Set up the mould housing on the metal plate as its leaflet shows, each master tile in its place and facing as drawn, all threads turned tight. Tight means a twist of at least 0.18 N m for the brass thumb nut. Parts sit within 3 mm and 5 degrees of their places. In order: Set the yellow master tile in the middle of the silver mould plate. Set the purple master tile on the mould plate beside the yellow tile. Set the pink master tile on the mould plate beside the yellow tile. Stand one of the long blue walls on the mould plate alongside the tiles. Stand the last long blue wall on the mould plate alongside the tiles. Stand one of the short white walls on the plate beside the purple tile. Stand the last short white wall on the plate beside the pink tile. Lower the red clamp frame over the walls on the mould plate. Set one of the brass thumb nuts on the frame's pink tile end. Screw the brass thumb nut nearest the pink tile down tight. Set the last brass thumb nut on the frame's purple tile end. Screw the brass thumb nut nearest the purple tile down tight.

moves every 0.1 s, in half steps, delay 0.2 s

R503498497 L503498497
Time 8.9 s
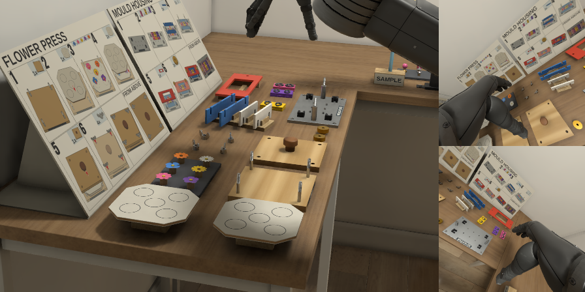C522 R592564679500600500403500524096t515488623i521606624m504606625r487607622l472604602e667573677 L532571586500600500597500476096t515512623i521394624m504394625r487393622l472396602e548539502

hold
Ri501500500r500489501l500498501
R500496497i502500500m501500500r500458494l502476507 L500498497
Ri502500500m502500500r502437467l506446496
Rm502500500r503450448l507440468
Rl505463455
Rr501497480l501490465
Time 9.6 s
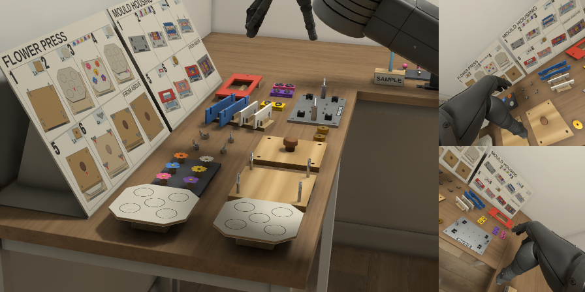C522 R592564679500600500403500524096t515488623i523605624m506606625r489542590l477549597e667573677 L532571586500600500597500476096t515512623i521394624m504394625r487393622l472396602e548540502

Rl500500486
Ri500498501r500501495l500501494
R492504494t500506501i500491501m500494500 L500498486
R478516488t500511501i500486501m500488500 L495498469
R455532482500502500500t500512501i501488500m500488500 L488498440
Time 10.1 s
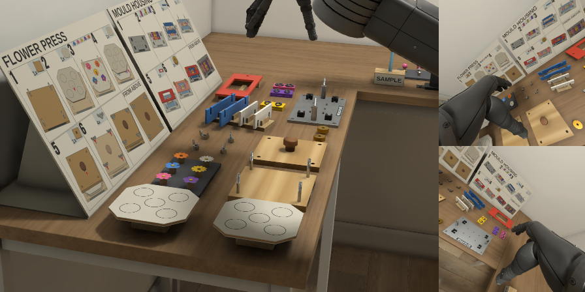C522 R591565679500600500403500524096t515489623i523602625m506605625r490540567l478539560e667572677 L532571585500600500597500476096t515512623i521394624m504394625r487393622l472396602e548540501

R433548475501504501500t500512500i501492500m500488500 L478496413
R417560468501506501500t500505500m500495500 L475496392
R412564465t500505500m500495500 L474498382e500516392
R409566468500504500500t500507500i499497500 L472498378e509518387
R410568469500506500500t501518500i499492500m500492500r500500497l500500498 L472498378e517520390
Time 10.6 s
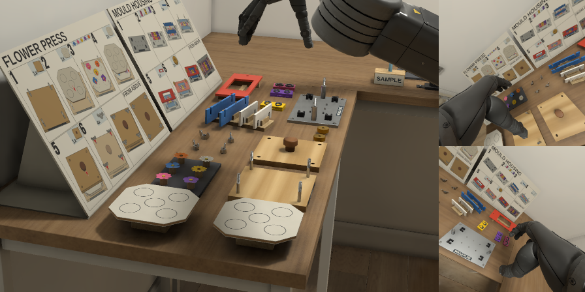C522 R573578673501600500404500527070t515504624i524588626m506590625r490540566l478539560e662570678 L526571562500600500597500476096t515512623i521394624m504394625r487393622l472396602e546543479

R409568468t500505500i500498500m500497500r500500499l501500500e446474501 L472498378e527526392
R409568468500504503500t500495500i500503500m500501500r500500501e442466500 L472498378e533528398
R412570471500506503500l500500501e439464497 L471498376e538530401
R419578472e434470494 L472498378e544532406
R431586477501504501500e438476493 L472496378e549532415
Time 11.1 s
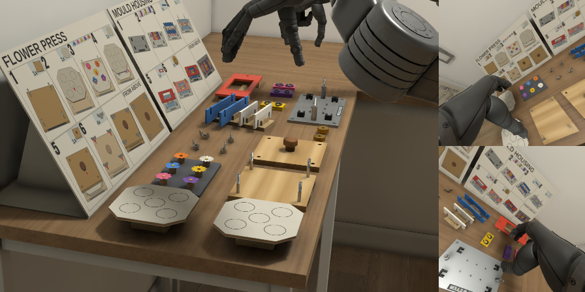C522 R549597665501600500405501531063t515509625i523587626m506587625r490540566l479539560e647563678 L518572530500600500597500476096t515512623i521394624m504394625r487393622l472396602e553550450

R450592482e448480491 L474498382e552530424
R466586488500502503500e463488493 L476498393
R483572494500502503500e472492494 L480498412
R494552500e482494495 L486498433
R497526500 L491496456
